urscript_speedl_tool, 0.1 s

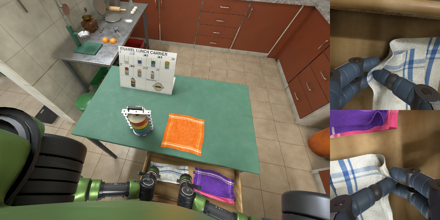R 107 934 61, 0 100 0, -21 0 -98, 0, tips 0 4 138, 12 13 144, -12 15 144. L -65 933 99, 0 100 0, 21 0 98, 0, tips 0 -6 139, 12 -15 145, -12 -17 144. Base. Camera 1670, 0 85 53, 100 0 0

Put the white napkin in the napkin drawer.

speedl(in_tool([-0.001, 0.026, 0.018, 0.00, 0.00, 0.00]), a=5) # right
rq_move(255) # right
set_thumb([0.000, 0.000, 0.000]) # right
set_index([0.000, 0.000, 0.000]) # right
set_middle([0.000, 0.000, 0.000]) # right
speedl(in_tool([-0.001, -0.024, 0.018, 0.00, 0.00, 0.00]), a=5) # left
rq_move(255) # left
set_thumb([0.000, 0.000, 0.000]) # left
set_index([0.000, 0.000, 0.000]) # left
set_middle([0.000, 0.000, 0.000]) # left
set_base([0.000, 0.000, 0.00])
